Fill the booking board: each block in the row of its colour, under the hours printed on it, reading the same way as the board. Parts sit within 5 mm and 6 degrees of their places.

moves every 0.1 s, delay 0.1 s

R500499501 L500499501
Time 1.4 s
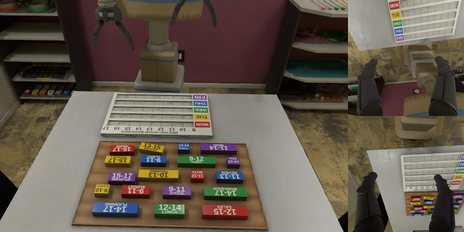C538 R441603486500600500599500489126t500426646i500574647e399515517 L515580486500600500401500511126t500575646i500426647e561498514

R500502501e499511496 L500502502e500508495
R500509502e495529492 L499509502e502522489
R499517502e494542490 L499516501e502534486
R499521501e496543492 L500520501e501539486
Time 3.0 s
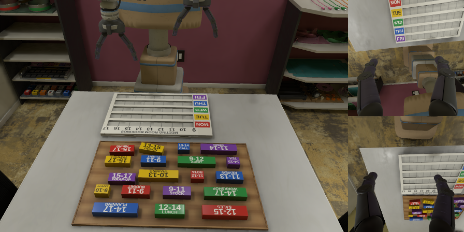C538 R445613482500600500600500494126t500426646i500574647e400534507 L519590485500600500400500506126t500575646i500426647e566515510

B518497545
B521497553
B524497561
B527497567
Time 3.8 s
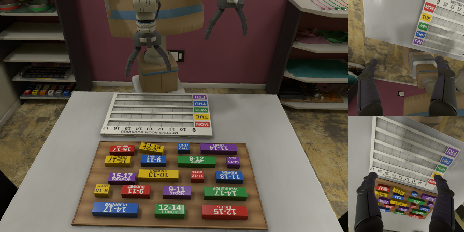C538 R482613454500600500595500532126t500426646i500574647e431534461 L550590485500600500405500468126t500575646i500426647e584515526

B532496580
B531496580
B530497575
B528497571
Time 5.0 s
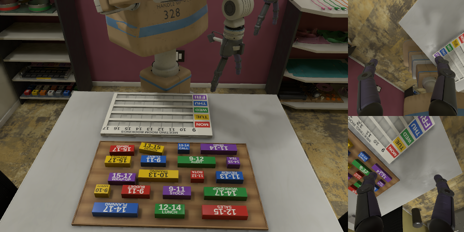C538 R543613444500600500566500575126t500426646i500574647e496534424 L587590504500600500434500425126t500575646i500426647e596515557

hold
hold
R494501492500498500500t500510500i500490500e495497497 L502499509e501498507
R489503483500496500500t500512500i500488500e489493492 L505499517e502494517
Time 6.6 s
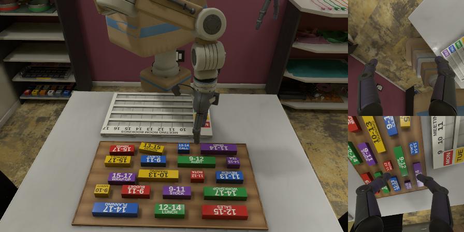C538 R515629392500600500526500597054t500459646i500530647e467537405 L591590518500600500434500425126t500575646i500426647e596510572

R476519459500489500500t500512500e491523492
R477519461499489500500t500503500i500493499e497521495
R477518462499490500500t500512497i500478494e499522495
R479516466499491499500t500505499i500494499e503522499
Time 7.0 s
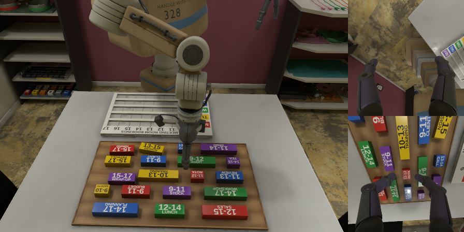C538 R506638374500600501511499599036t500470646i500522646e464546402 L591590518500600500434500425126t500575646i500426647e596510572

R483514473499492500500t500503500i500505501e508520500
R488510481498494500500e508516500
R495505491
R499499498499499500500
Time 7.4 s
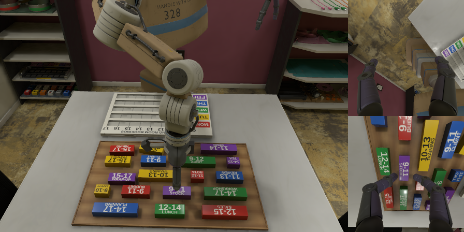C538 R501643364500600500502500600037t500473646i500526647e466552402 L591590518500600500434500425126t500575646i500426647e596510572

hold
hold
hold
R499498502
L499498502
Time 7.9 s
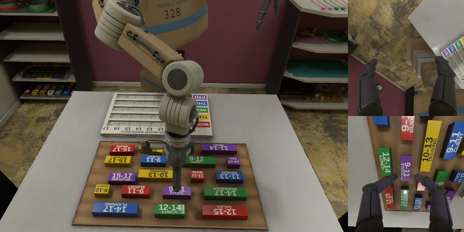C538 R501643364500600500502500600037t500473646i500526647e466552402 L591590518500600500434500425126t500575646i500426647e596510572

L499498503
hold
hold
hold
R500511502
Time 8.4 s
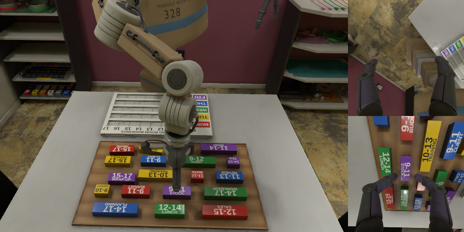C538 R501643364500600500502500600037t500473646i500526647e466552402 L591590518500600500434500425126t500575646i500426647e596510572

R501522501500501500500
R501516501
R500504502500500500500
R499499502
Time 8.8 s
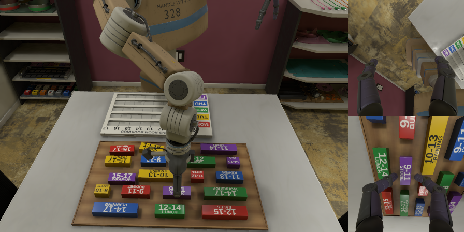C538 R501650364500600500502500600037t500473646i500526647e469557403 L591590518500600500434500425126t500575646i500426647e596510572

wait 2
R499498502
hold
R499497503
R499496503
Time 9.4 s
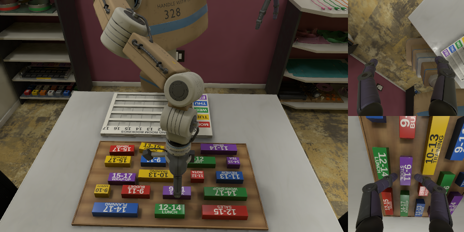C538 R501650364500600500502500600037t500473646i500526647e469557403 L591590518500600500434500425126t500575646i500426647e596510572

hold
hold
R499510502t500502500i500498500
R499520501t500510500i500495500
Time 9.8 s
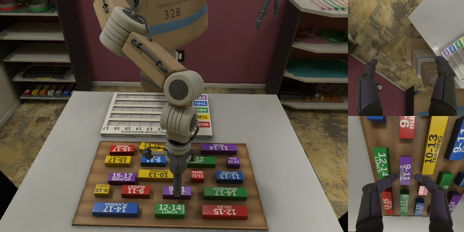C538 R501650364500600500502500600037t500473646i500526647e469558403 L591590518500600500434500425126t500575646i500426647e596510572

R499514501t500507500
Ri500495500
Rt500502499i500496499
R499496502t500509497i500486495
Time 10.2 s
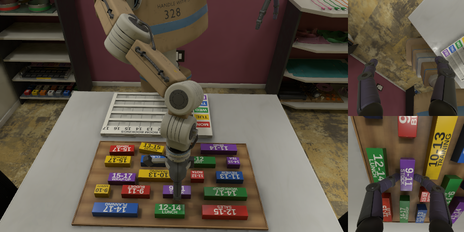C538 R501655364500600500502500600028t500479646i500523647e470561404 L591590518500600500434500425126t500575646i500426647e596510572

R499487502t500515494i500477491
R500477504500499500500t500517493i500475489
R502476513499492500500t500517493i500475490
R504480524499483500500
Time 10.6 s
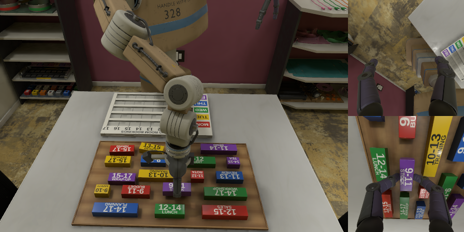C538 R501649365500600500500500600024t500481645i500521646e466555402 L591590518500600500434500425126t500575646i500426647e596510572

R506487535499474500500
R508491544499467499500
R509494551499461499500
R509497556499458499500e495489500
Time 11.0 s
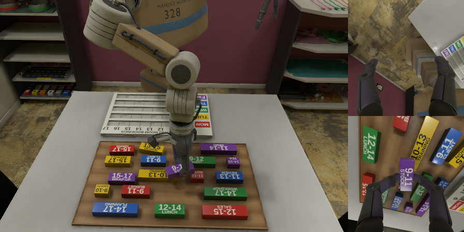C538 R504645380501600498459503591024t500481645i500521646e458549401 L591590518500600500434500425126t500575646i500426647e596510572

R508498559499456499500
R507499558499457499500
R506499557500457498500
R505499558500456498500
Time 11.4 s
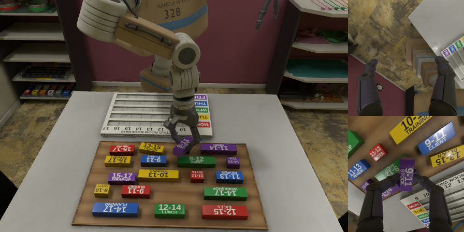C538 R507644405505600497412506547024t500481645i500521646e459546401 L591590518500600500434500425126t500575646i500426647e596510572

R504499557500457498500
R503499557501457498500e522497506
R502499556501457499500
R501498557501457499500
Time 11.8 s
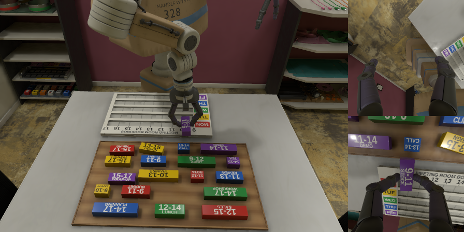C538 R509645430509600501402509483024t500481645i500521646e468545404 L591590518500600500434500425126t500575646i500426647e596510572

R500498557502457498500
R499499556502458498500
R499499557502457499500e539501518
R498499555503458499500e539503523
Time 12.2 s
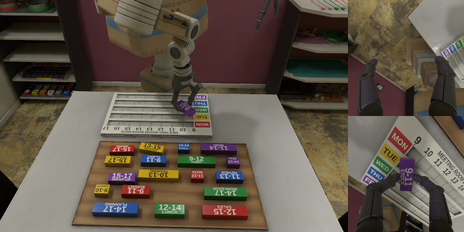C538 R508644455508599508433511427024t500481645i500521646e484545411 L591590518500600500434500425126t500575646i500426647e596510572

R498502553503460499500e538507526
R497504547502464499500
R497503538502471500500
R498501527502480500500
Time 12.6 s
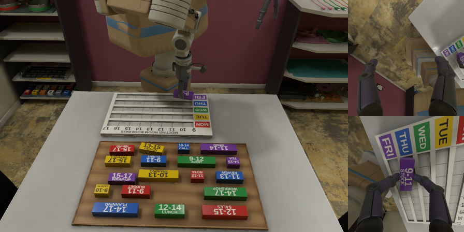C538 R507646477502599514485514402024t500481645i500521646e499549423 L591590519500600500434500425126t500575646i500426647e596510572

R498500514501489500500
hold
R499499500
hold
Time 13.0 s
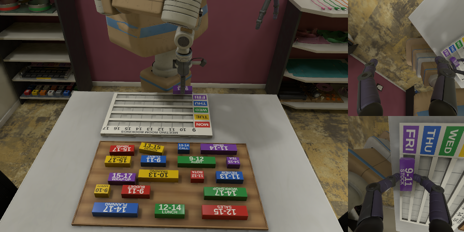C538 R507646482500599515499515401024t500481645i500521646e502549426 L591590519500600500434500425126t500575646i500426647e596510572

hold
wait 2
R498500499
hold
R499499499
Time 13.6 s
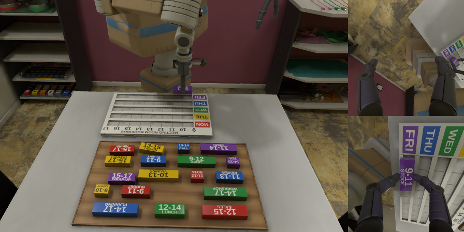C538 R507646482500599515498515401024t500481645i500521646e501550425 L591590519500600500434500425126t500575646i500426647e596510572

hold
hold
R498503501501500499500
R498508502501501498500
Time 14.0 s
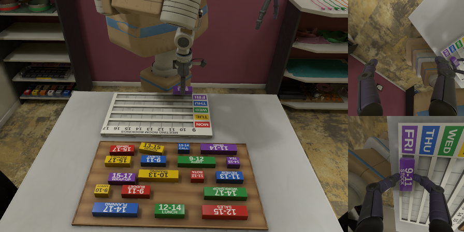C538 R507647482500599516499516401024t500481645i500521646e501550425 L591590519500600500434500425126t500575646i500426647e596510572

R499511501
R499512500
R500508499500500499500
R500504499
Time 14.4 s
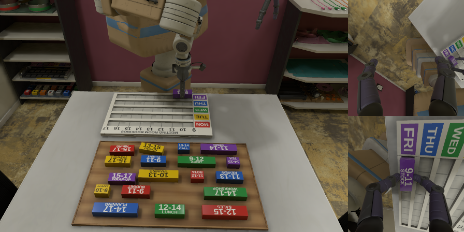C538 R507652482501599516498516401024t500481645i500521646e501555424 L591590519500600500434500425126t500575646i500426647e596510572

R501503501496500500500
R501503503492500500500
R501502502493500500500
hold
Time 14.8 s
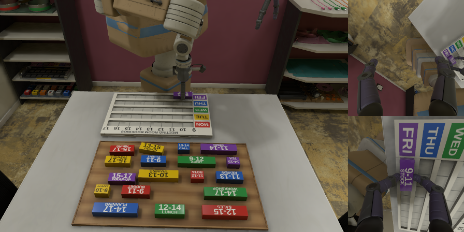C538 R507654482501600509498509400024t500481645i500521646e506555431 L591590519500600500434500425126t500575646i500426647e596510572

R500499500
hold
Rt500513496i500482494 L499498500
Rt500504499i500494499
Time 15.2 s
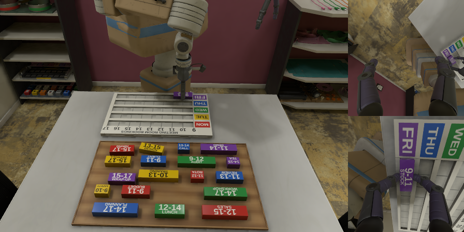C538 R507654482501600508498508400024t500481645i500521646e506555431 L591590519500600500434500425126t500575646i500426647e596510572

Rt500499500i500501500
Rt500497500i500503500
Rt500496500i500504500
R499498500
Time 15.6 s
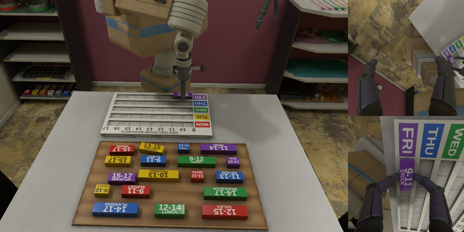C538 R508654482502600508498508400030t500478646i500523646e506555431 L591590519500600500434500425126t500575646i500426647e596510572

Ri500503500
R498499500t500498500i500501500
R498498500t500498500i500501500
R498489499t500498500
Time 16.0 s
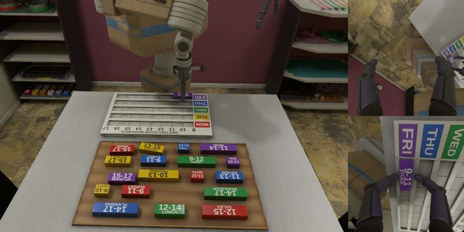C538 R507653482502600508498509400036t500474646i500526646e506555431 L591590519500600500434500425126t500575646i500426647e596510572

R499480497500501500500
R500485488500507500500t500499500
R500493477500515500500
R499496463500524500500e473492472
